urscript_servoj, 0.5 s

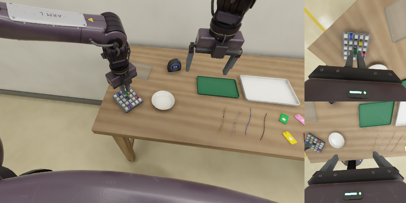R joints 126 26 -112 93 -84 32 153, 498 -119 244, 0 0 -100, 0 -100 0, 110. L joints 112 33 -125 98 -65 15 21, 504 179 73, 0 0 -100, 75 -66 0, 11. Torso joints 726. Camera 128 10 575, 55 7 -83, 13 -99 0
servoj([2.2014, 0.4514, -1.9488, 1.6296, -1.4647, 0.5513, 2.6703]) # right
rq_move(0) # right
servoj([1.9597, 0.5832, -2.1764, 1.7093, -1.1429, 0.2631, 0.3597]) # left
rq_move(229) # left
set_torso([0.726])

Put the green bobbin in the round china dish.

servoj([2.1992, 0.4523, -1.9495, 1.6311, -1.4624, 0.5489, 2.6718]) # right
servoj([1.9711, 0.6456, -2.1312, 1.8443, -1.0292, 0.1411, 0.4541]) # left
rq_move(232) # left
set_torso([0.727])
